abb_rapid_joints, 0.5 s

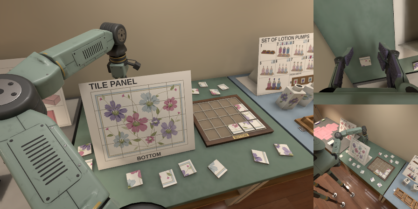R joints -43 111 90 82 69 93 67, 795 3 107, -1 -1 -100, -96 28 0, 62. Torso joints 598. Base. Camera 237 -19 513, 72 -17 -68, -23 -97 0
MoveAbsJ [-43.1,110.8,90.4,81.5,68.8,92.6,67.3], vmax, fine, tool0;
g_MoveTo 61.6;
Set_torso [597.8];
Set_base [0.0,0.0,0.0];

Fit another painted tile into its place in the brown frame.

MoveAbsJ [-46.8,106.5,94.9,75.3,72.7,89.9,67.1], vmax, fine, tool0;
Set_base [0.0,0.1,0.0];
